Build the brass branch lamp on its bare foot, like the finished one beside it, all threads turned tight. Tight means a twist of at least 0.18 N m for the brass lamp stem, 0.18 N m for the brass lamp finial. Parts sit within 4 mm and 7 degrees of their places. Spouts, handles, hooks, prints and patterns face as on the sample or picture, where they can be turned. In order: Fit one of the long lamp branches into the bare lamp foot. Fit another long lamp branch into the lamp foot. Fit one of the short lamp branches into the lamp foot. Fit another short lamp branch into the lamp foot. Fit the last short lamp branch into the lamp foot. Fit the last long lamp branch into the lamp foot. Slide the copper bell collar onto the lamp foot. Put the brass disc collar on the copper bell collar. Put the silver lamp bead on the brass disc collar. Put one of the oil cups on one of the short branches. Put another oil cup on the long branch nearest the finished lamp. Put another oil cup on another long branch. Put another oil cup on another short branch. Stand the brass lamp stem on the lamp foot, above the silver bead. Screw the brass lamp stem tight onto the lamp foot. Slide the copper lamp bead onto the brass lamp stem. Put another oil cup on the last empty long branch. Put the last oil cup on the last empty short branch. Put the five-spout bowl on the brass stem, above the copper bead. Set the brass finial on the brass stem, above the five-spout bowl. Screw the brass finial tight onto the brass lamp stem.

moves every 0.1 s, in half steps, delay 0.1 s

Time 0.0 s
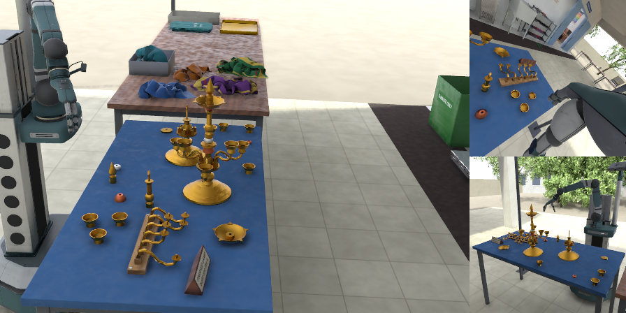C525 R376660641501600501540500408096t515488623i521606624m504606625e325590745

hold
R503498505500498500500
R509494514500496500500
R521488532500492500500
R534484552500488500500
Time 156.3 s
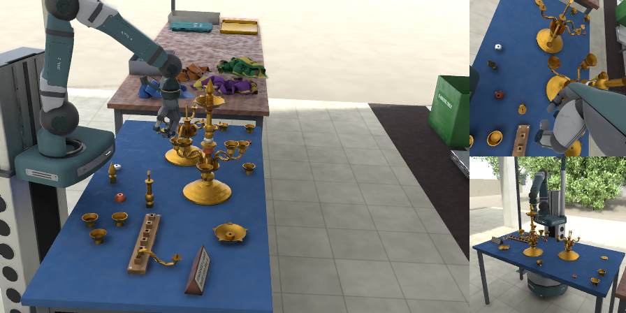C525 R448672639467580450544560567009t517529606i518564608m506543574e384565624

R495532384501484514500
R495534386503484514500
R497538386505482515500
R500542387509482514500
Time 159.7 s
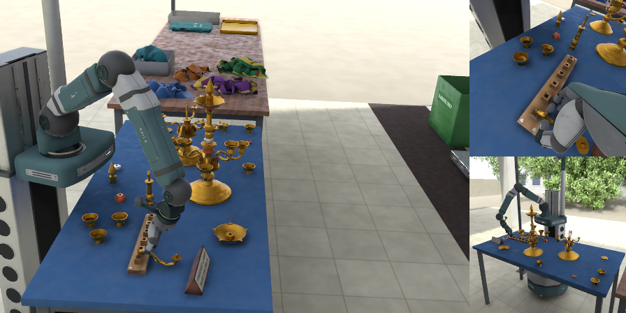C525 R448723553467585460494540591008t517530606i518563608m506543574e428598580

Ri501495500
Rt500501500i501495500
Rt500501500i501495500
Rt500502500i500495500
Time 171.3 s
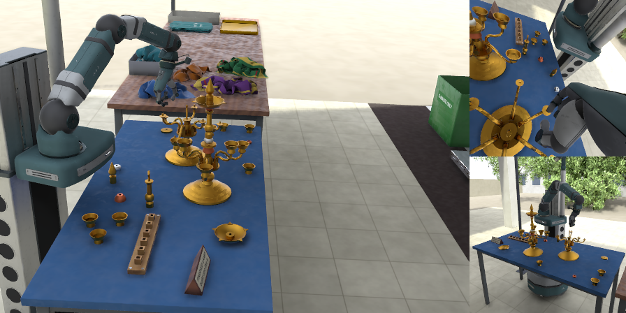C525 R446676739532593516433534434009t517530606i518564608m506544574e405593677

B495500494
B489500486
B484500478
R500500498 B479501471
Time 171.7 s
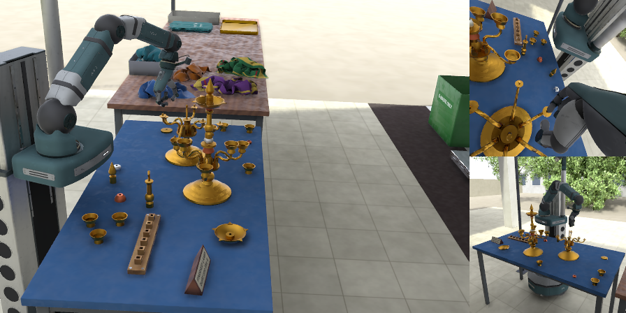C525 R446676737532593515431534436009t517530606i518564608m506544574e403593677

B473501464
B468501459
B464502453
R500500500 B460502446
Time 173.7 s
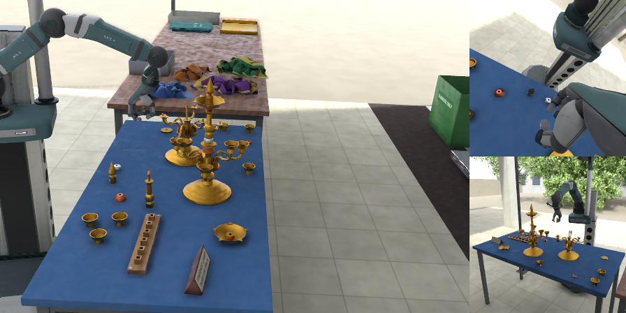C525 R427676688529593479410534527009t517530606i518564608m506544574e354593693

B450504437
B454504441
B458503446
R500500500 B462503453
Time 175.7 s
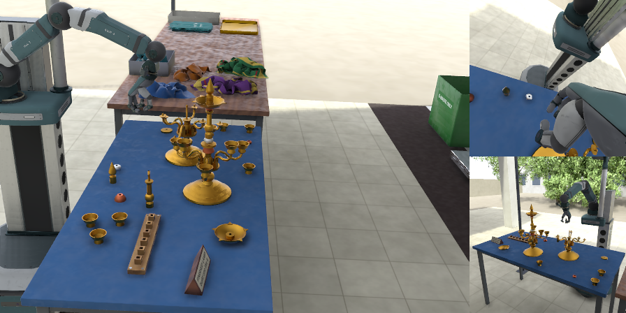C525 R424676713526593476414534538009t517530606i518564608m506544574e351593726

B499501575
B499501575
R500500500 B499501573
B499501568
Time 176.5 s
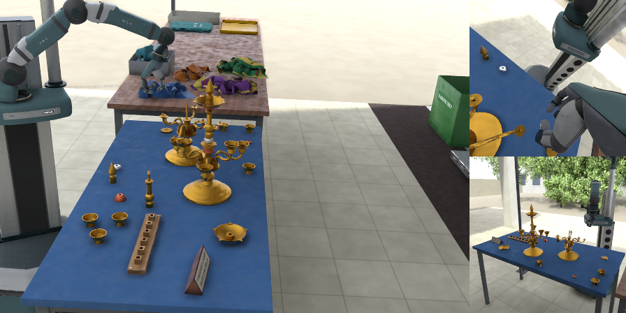C525 R427676772534593489406534500009t517530606i518564608m506544574e355593755

R499500496 B499502523
R501500496 B500502511
R501500496
hold
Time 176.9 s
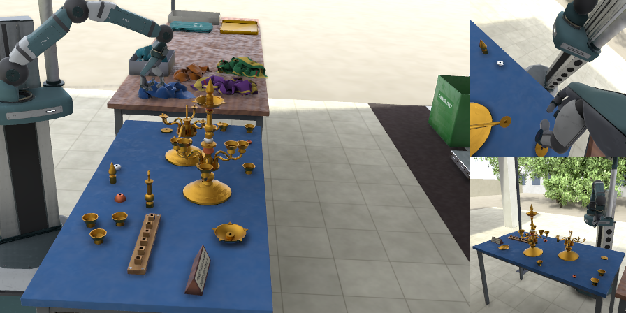C525 R426676780534593491406534494009t517530606i518564608m506544574e354593760

hold
hold
hold
R498500492500506498500 B500500500
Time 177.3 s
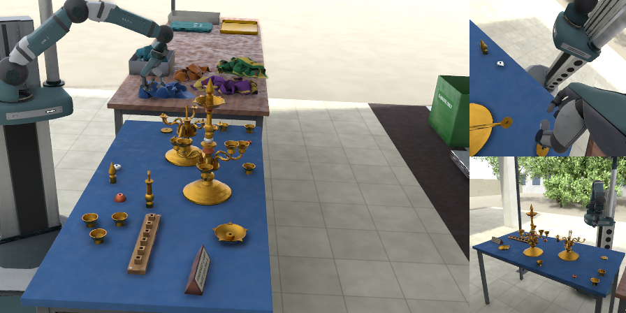C525 R426676779534593491406534494009t517530606i518564608m506544574e354593759

R496500482499512496500
R495500466496522493500
R494504452495534489500t499494500i499506500
R492506434495550485500t498487501i498514500
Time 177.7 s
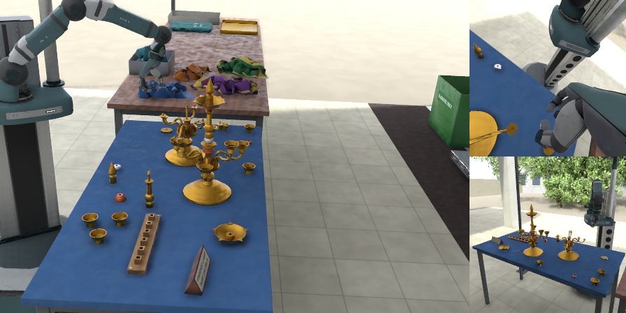C525 R425676773537592484408538506009t517530606i518564608m506544574e353591757

R489508423494562483500t498489501
R488512410493574479500t499492501
R491518404495582477500
R491520402495586479500t500498500
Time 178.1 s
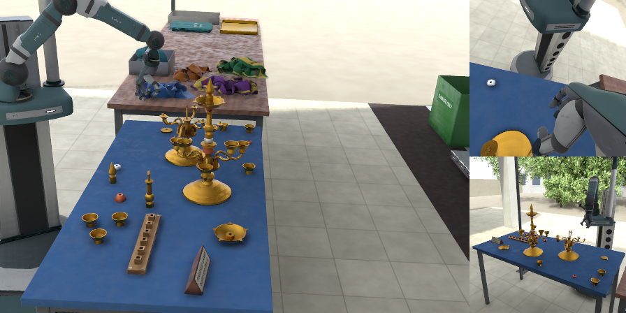C525 R423679754536585461428552547028t515517607i516578608m506544574e348584749

R491522404497588478500
R493524405499588478500
R493524405501588477500
R493526405503588479500
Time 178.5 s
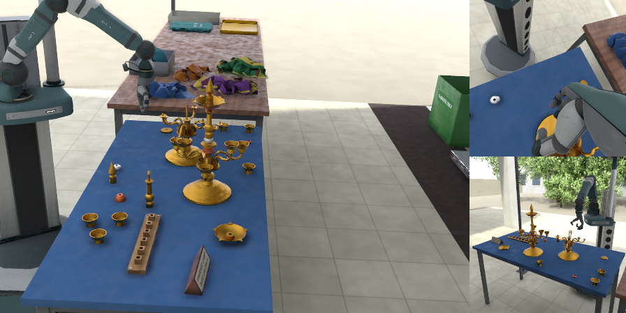C525 R420684732516580442482561578030t515516607i516578608m506544574e345580740

R493528405505588478500
R493530403507588476500
R492530401507586476500
R492532401509586475500
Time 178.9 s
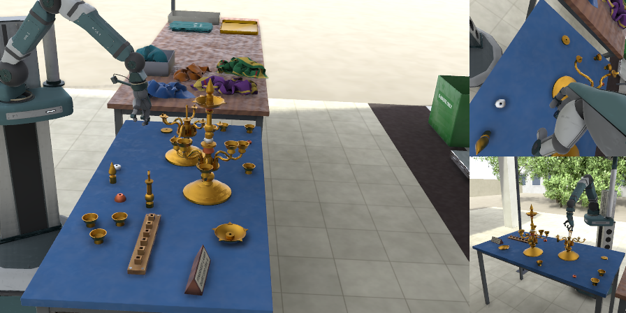C525 R418691708487582445551553567030t515516607i516578608m506544574e343580728

R494536399510586473500
R491538395512584473500
R488540392512584473500
R488544390514584470500
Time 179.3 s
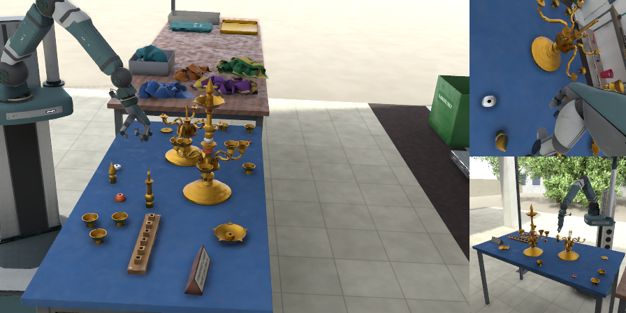C525 R416699689474589463588537529030t515516607i516578608m506544574e343581721

R486548388513584466500
R483552385513580466500
R483556387513576466500
R483554397512566469500
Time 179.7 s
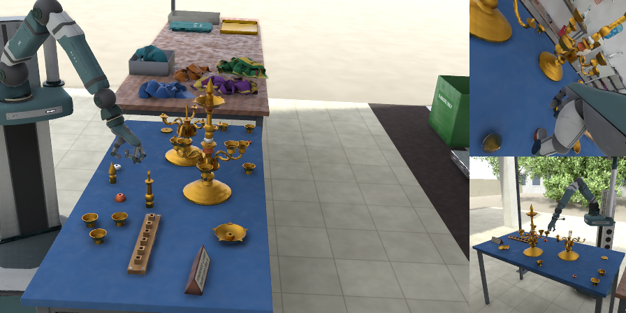C525 R413710666482598489595514472030t515516607i516578608m506544574e344586708

R484552411510554473500
R487550433506538480500
R492550455503524487500
R495542479501512494500
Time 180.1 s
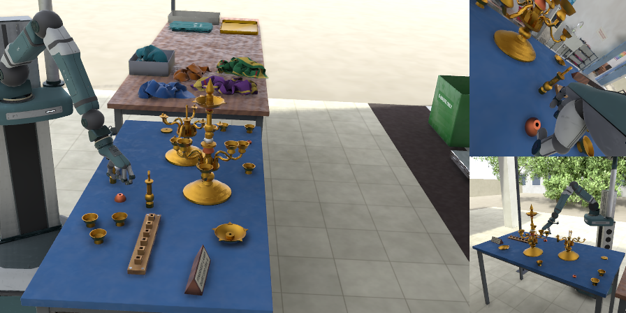C525 R411721650498600500579501439030t515516607i516578608m506544574e347595697

R498530492
R498516498
hold
hold
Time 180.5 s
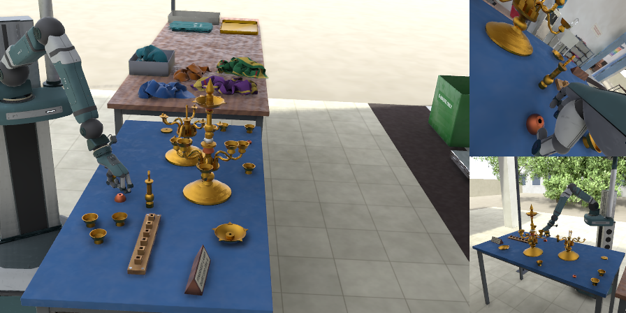C525 R411727648500600500578500437030t515516607i516578608m506544574e349600693

hold
R500508500500500500500
R502518500
R502528502
R500534502
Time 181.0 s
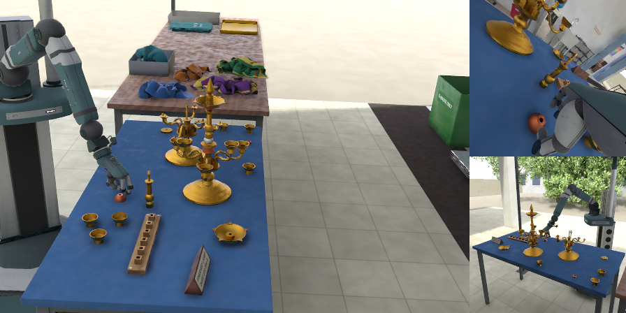C525 R411729648500600500578500437030t515516607i516578608m506544574e350602693

R500530502
R500524500
R500516500
R498512500
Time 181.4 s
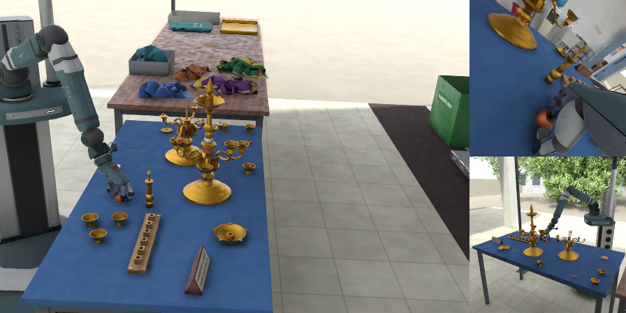C525 R411735648500600500578500437030t515516607i516578608m506544574e352606691

R498508500
hold
R498506502m500500502
Rt501503499i501496500
hold
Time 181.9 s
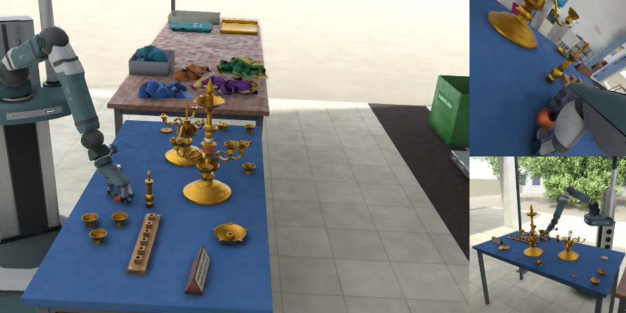C525 R411736648500600500578500437030t516516607i516578608m506544572e352607691

Rt501506499i501495500
Ri501495500
Rt500499500i500495500
Rt500499500i500495500
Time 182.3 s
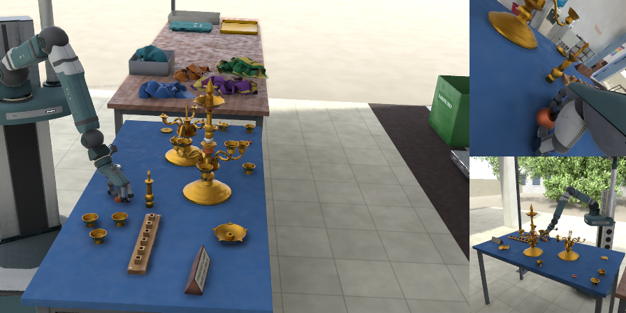C525 R411736648500600500578500437024t516519607i517572608m506544573e352607691

Ri500497500
Rt500504499i500497498m500500501
R498504502m500500499
R498500502t501505499i501496498
R500492500t500505499m500500498
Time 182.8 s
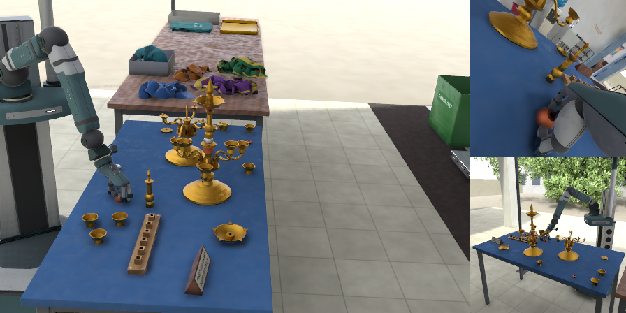C525 R411736648500600500578500437023t517520607i517571608m506544572e352607691

R500486500i501493498m500500498
R500476500t500505498m500500497
R500468500t500506498i501492498m500500497
R500464500i501492497m500500497
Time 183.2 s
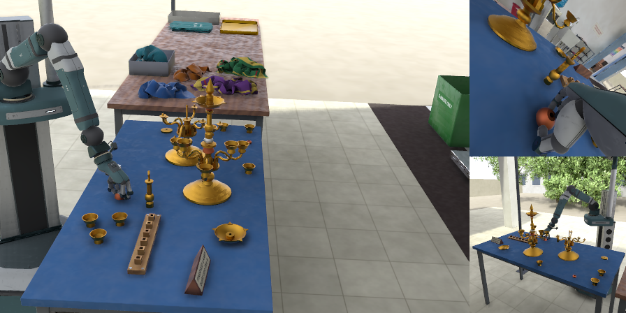C525 R411733648500600500578500437022t517520607i517571608m506544569e351605691

R500468500t500507497i501491497m500500497
R500478500t500508497m500500497
Ri502490496
Rt501509497i502489496
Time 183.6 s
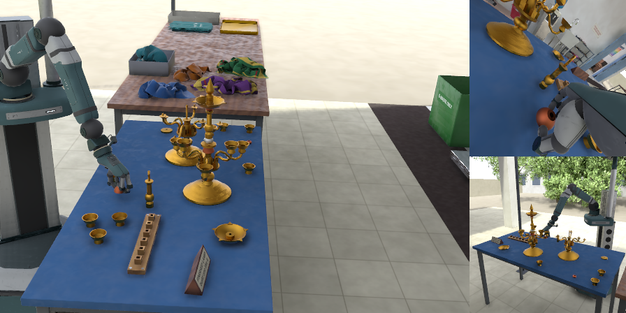C525 R411727648500600500578500437022t516520607i517571608m506544566e349600693

hold
R500498500t501510496i502488495m500500501
R501494504
R506488511t501511496i502487495
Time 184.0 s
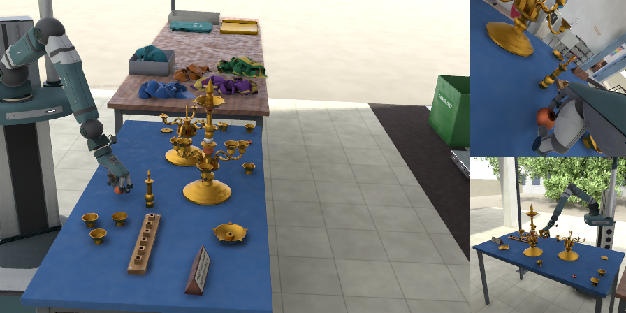C525 R411727648500600500578500437022t516520607i517571608m506544565e349600693

R513476524502498498500
R521464538503498497500t501512495i502486494m500500499
R531448555505498497500
R538438569507496496500t502514495i503485493
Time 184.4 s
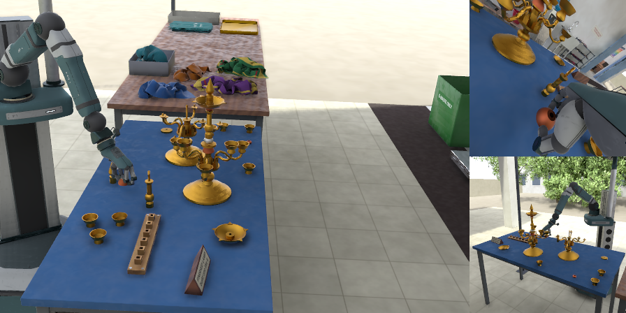C525 R414721655502600502578500438022t516520607i517571608m506544566e348597697

R544430580507494496500
R548430588507494496500t502515495i503484493m500501499
R549432590507492496500
R551432591507490496500t502516494i503483492m500501498
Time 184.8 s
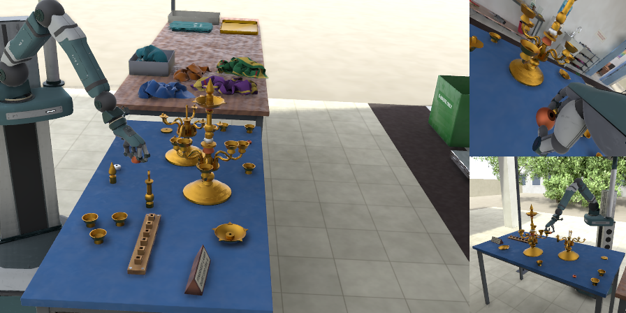C525 R424706672505600508581501442023t516520608i517570608m506545565e346588708

R551434593507490496500
R552438595505488497500
R554440597503484497500
R554442597502482500500
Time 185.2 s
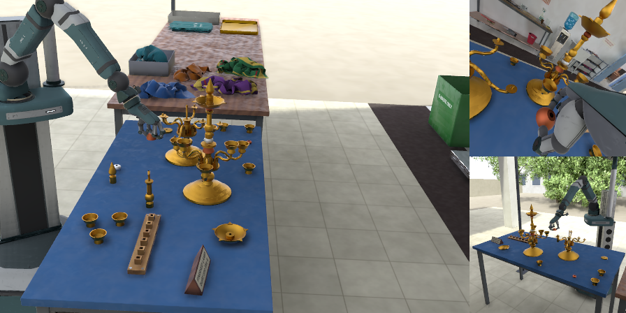C525 R435692692506599512586501449023t516520608i518570608m506545563e343582718

R555444599500480500500
R555446600498476498500
R555450602496474499500
R553452603494470499500
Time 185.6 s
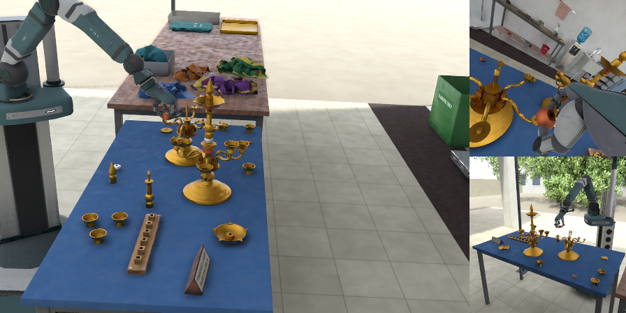C525 R447680713504599512594500465023t516520608i518570608m506545563e343580727

R553458603490468500500
R553464599487466499500
R543478585489470498500
R530500563492478500500
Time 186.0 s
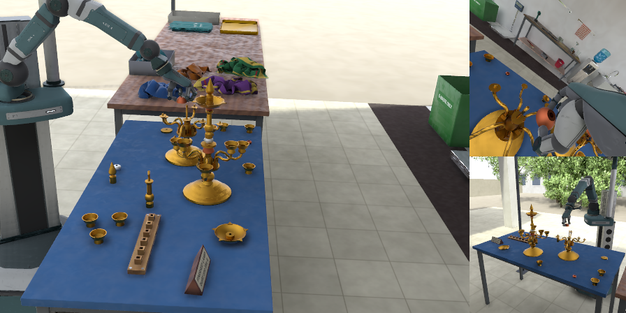C525 R459671734502600505599498489023t516520608i518570608m506545563e348583734

R516516537494486499500
R508524517498494498500
R501518506
hold
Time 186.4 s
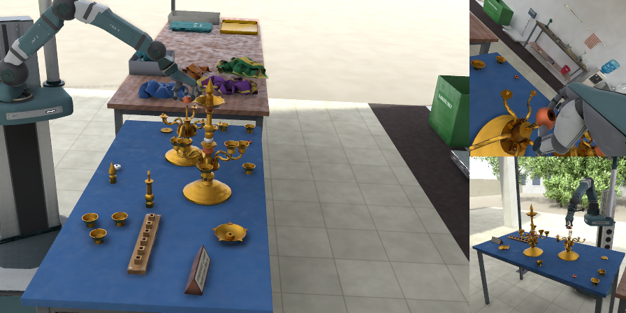C525 R462675741502600501600498498023t516520608i518570608m506545563e352586737

R498500500
hold
hold
R500502500
R498506500
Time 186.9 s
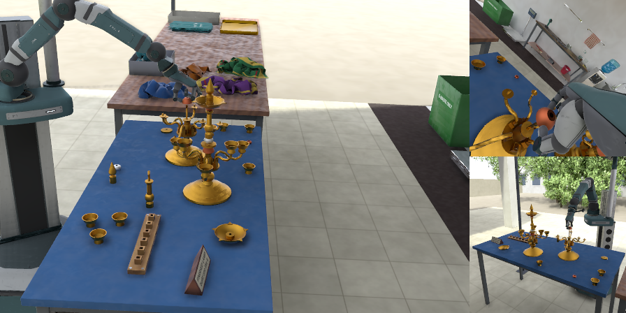C525 R462676741502600502600498498023t516520608i518570608m506545563e352586737

R496508501
R496508499
R498506498
R500504498t504516494
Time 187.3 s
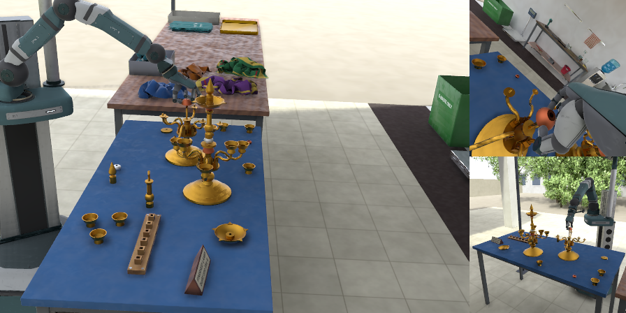C525 R462677741502600502600498498023t516520608i518570608m506545563e352587737

R502502500
R502502500
hold
R500502498
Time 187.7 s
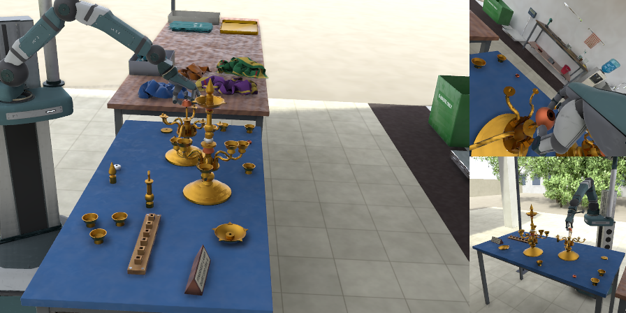C525 R462678740502600502600498498023t517520608i518570608m506545563e353587737

R502502500
hold
R500500500
R498502500
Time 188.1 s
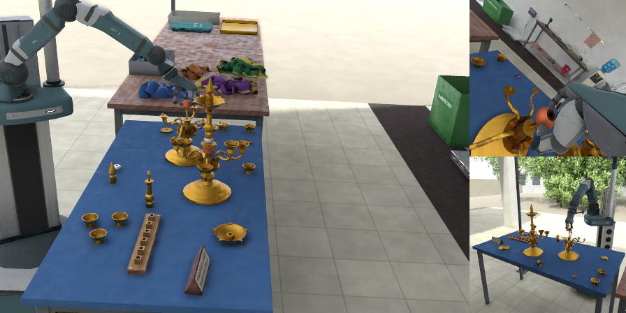C525 R462679740502600501600498498023t518520608i518570608m506545563e353587737

hold
hold
hold
R500506500
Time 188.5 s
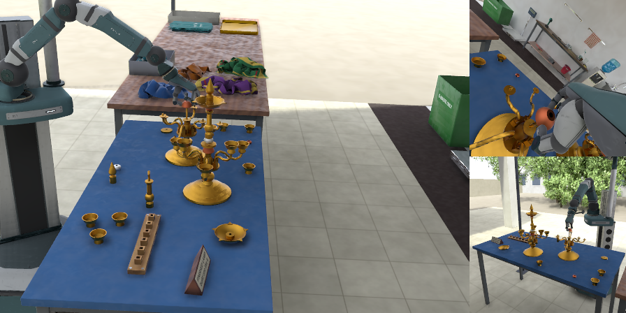C525 R462679740502600501600498498023t518520608i518570608m506545563e353587737

R500518500
R498532500
R498540500
R500542500
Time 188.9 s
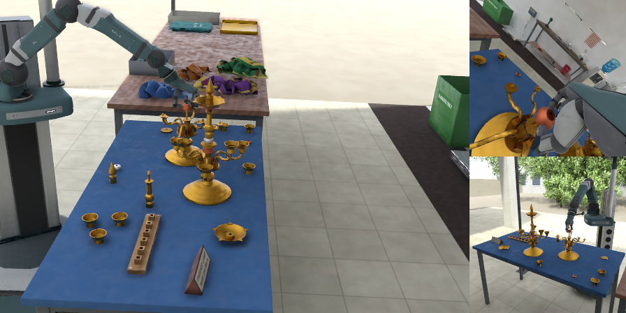C525 R462684740502600502600498498023t518520608i518570608m506545563e355590737

R500540500
R498530500t501517493i502484493
R498520500
R500510500
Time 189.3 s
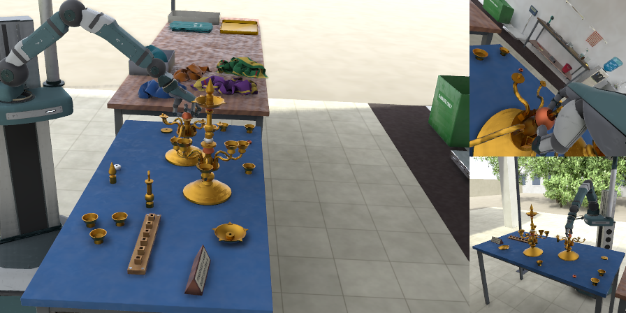C525 R462692740502600502600498498023t517520608i517570608m506545563e358592737

R500506500
R500504500
hold
hold
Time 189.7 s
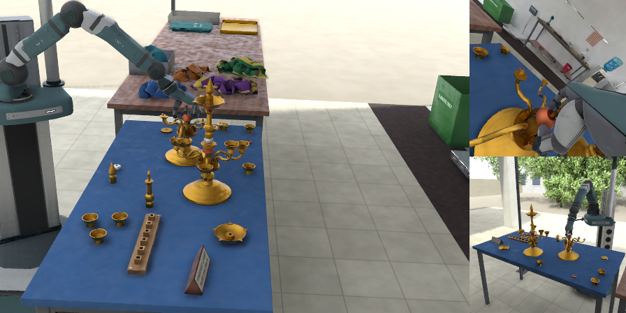C525 R462694740502600502600498498023t516520607i517571609m506545563e358593737

Rt503514496i503485494
Rt501506498i501494498
Rt500499500i500501500
Rt500497500i499503500
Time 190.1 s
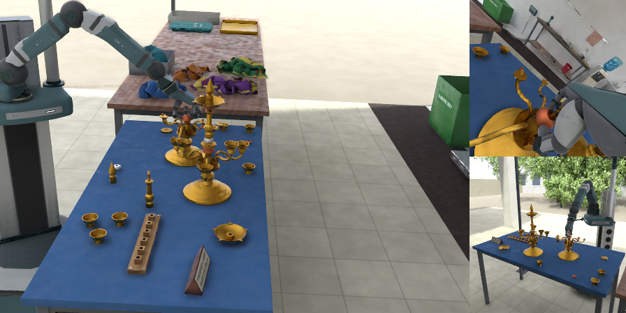C525 R462694740502600502600498497023t515520607i517571609m506545563e358593737

Rt499496500i499504500
Rt500498500
hold
Rt501501500
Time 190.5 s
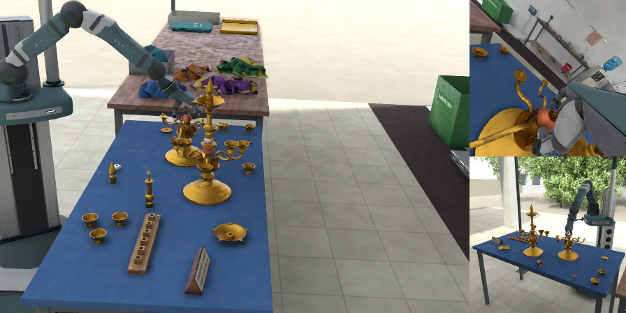C525 R462694741502600502600498497028t515517607i516574609m506545563e358593737

hold
hold
hold
hold
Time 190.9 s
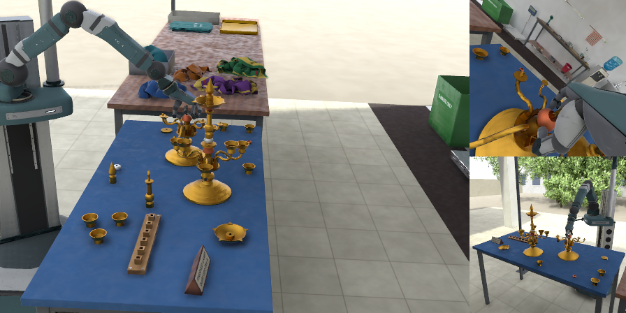C525 R462694741502600503600498497027t516518607i516575609m506545563e358593737

Rm501500500
hold
hold
hold
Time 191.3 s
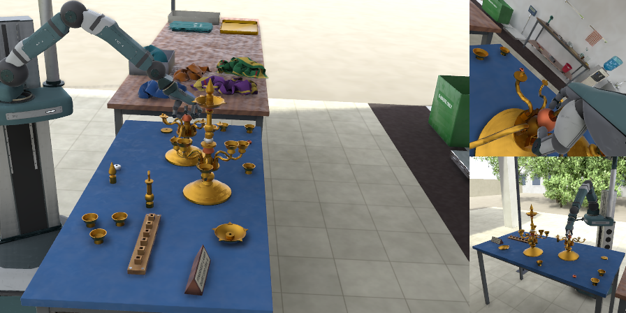C525 R462694741502600503600498497027t516518607i516575609m506545563e358593737

hold
hold
hold
hold
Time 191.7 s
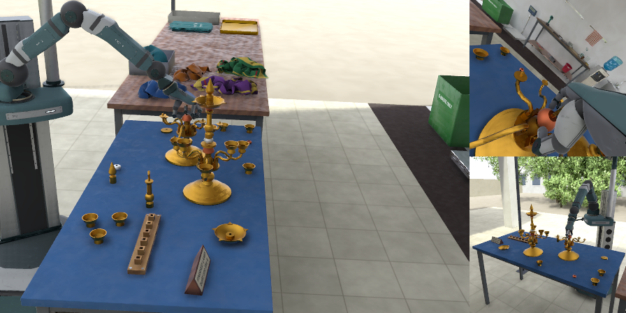C525 R462694741502600503600498497027t516518607i516575609m506545563e358593737

hold
hold
hold
hold
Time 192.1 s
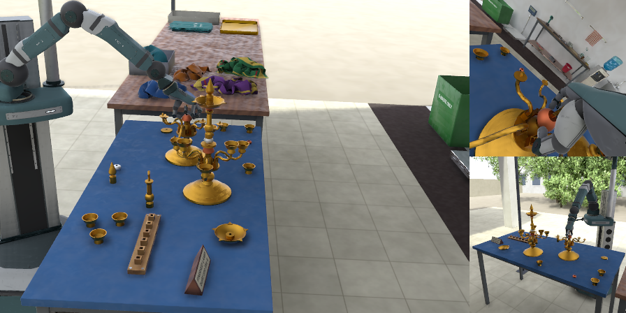C525 R462694741502600503600498497027t516518607i516575609m506545563e358593737

hold
hold
hold
hold
